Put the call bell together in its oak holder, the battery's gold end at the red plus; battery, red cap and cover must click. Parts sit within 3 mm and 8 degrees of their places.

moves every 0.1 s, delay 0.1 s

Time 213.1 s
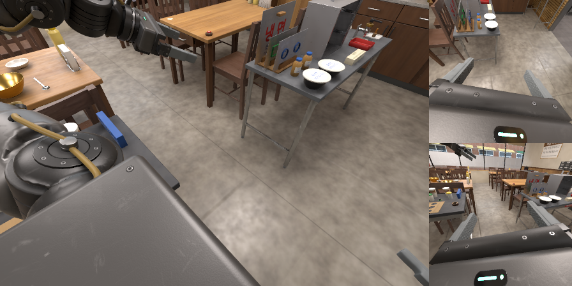C548 R584578275460507592587473540110e627595155 L481554382575550544544512411110e376535323 E546548

B457500501
B448500501
R499499499 B442500500
B437500500
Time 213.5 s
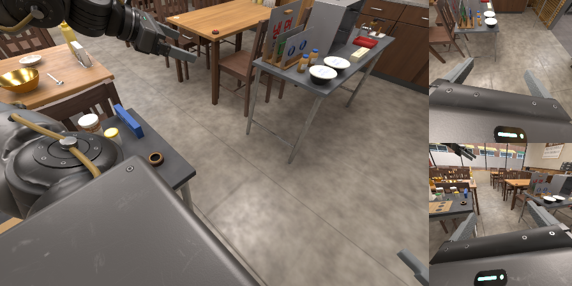C548 R584578275460507592587472540110e629595157 L481553382575550544544512411110e378535325 E546548

B436500500
B437500501
B441500501
B448500500
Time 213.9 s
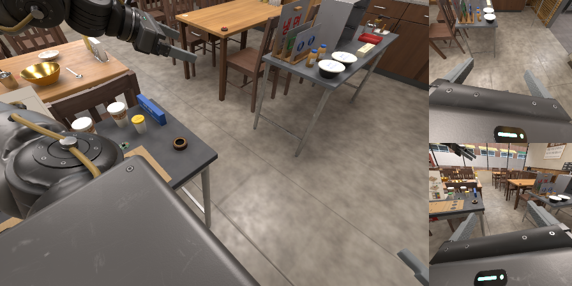C548 R584578275460507592587472540110e630595157 L481553382575550544544512411110e379535326 E546548

B456500500
B465500500
B477500500
B490500500
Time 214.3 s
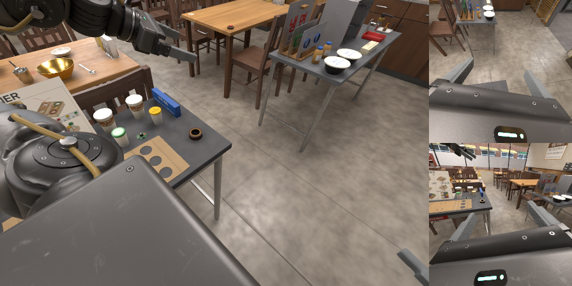C548 R584578275460507592587472540110e629595156 L481553382575549544544512411110e378535325 E546548

B498500504
B501500511
L501501501 B501500520
B500500529
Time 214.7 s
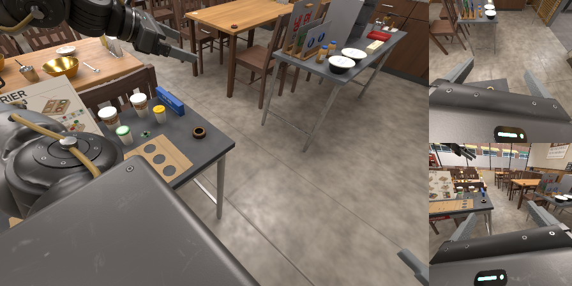C548 R584578275460507592587473540110e627595154 L481553382575550544544512411110e376535323 E546548

L496499498 B500500537
R499499501 B500500544
B500500552
B500500559
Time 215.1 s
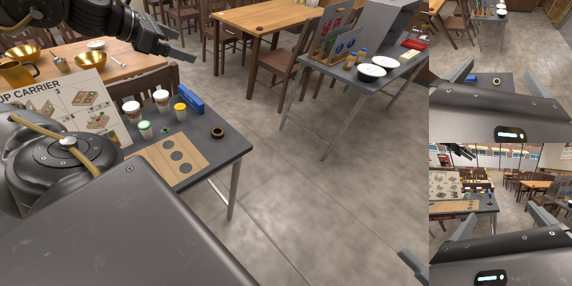C548 R584578275460507592587472540110e626595152 L481553382575550544544512411110e378535325 E546548

R499500500 L498500500 B500500564
B500500570
B500500573
B500500576
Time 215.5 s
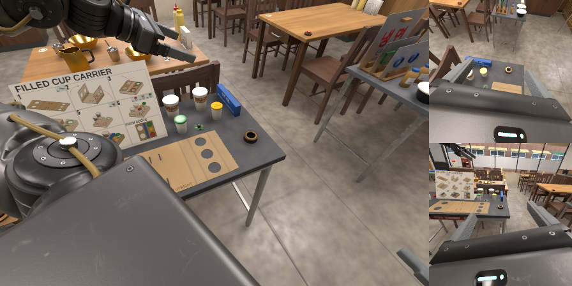C548 R584578275460507592587472540110e627596155 L481553382575550544544512411110e376535322 E546548

R500500500 B500500579
B500500582
B500500582
R499500500 B500500580
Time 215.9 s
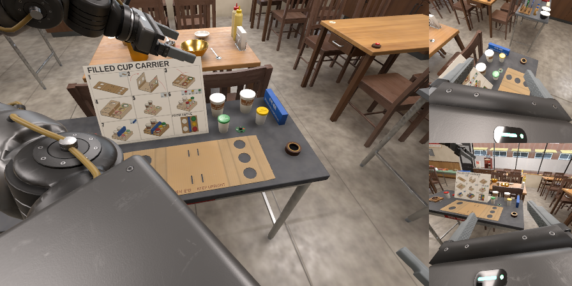C548 R584578275460507592587472540110e627596155 L481553382575550544544512411110e376535322 E546548

B500500580
B500500576
B500500573
B500500568
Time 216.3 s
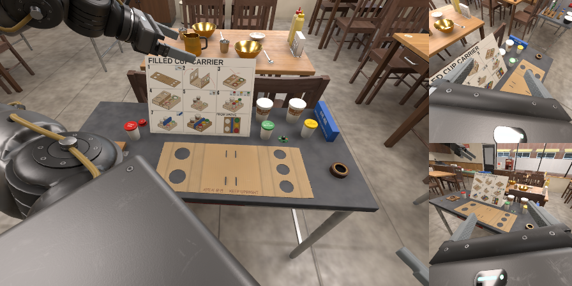C548 R584578275460507592587472540110e627596155 L481553382575550544544512411110e376535322 E546548

B500500562
B500500556
B500500549
R501500499 B500500542
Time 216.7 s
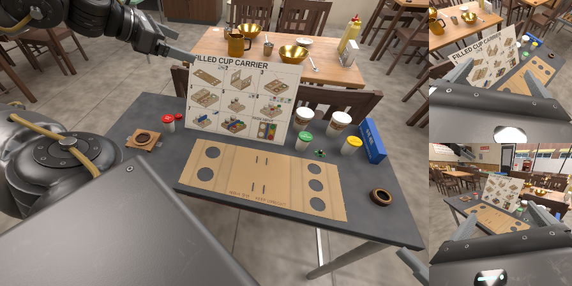C548 R584578275460507592587472540110e626596153 L481553382575550544544512411110e378535324 E546548

L501500500 B500500535
L501500500 B500500526
R500500499 L502500500 B500500516
R501500499 B500500508
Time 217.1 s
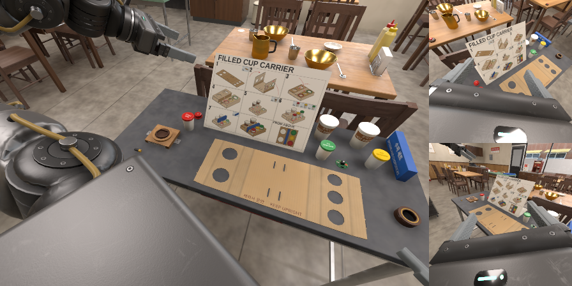C548 R584578275460507592587472540110e627596154 L481553382575550544544512411110e377535323 E546548

hold
hold
hold
hold
E488499
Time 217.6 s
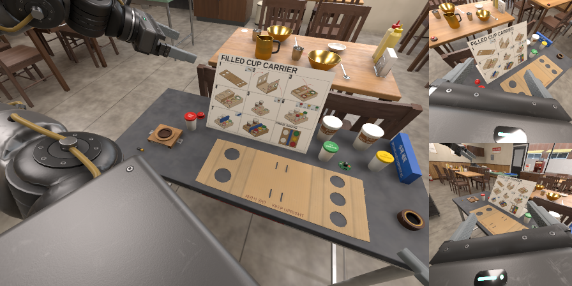C548 R584578275460507592587472540110e627595155 L481553382575550544544512411110e376535323 E546548

E464496
E438493
E427492
E439494
